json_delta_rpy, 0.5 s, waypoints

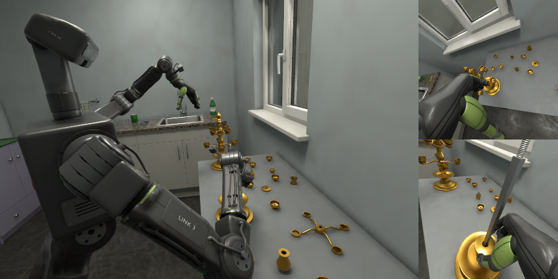R 508 -64 143, -4 42 -91, 99 11 1, 27, tips 17 18 124, 15 74 125, 6 45 62, -10 43 56, -22 42 51. L 528 256 449, -10 -3 -100, -100 -3 10, 96, tips 15 12 123, 21 -106 124, 4 -106 125, -13 -107 122, -28 -104 102. Base. Camera 5 -625 572, 56 78 -28, 80 -60 -8

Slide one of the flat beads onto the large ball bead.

{"right": {"position": {"x": -0.3, "y": 0.2, "z": -0.1}, "grip": 0.32, "thumb": {"thumb_x": -0.3, "thumb_y": -3.4, "thumb_z": 0.0}, "index": {"index_x": 0.1, "index_y": 3.5, "index_z": 0.1}, "middle": {"middle_x": 0.0, "middle_y": 0.0, "middle_z": -0.1}, "ring": {"ring_x": -0.3, "ring_y": -0.5, "ring_z": -0.2}, "little": {"little_x": 0.4, "little_y": 0.0, "little_z": -0.1}}, "left": {"position": {"x": 0.0, "y": -0.5, "z": 0.1}, "rotation": {"roll": 0.1, "pitch": 0.0, "yaw": 0.0}}, "base": {"forward": -0.2, "left": -0.1, "turn_left": 0.0}}
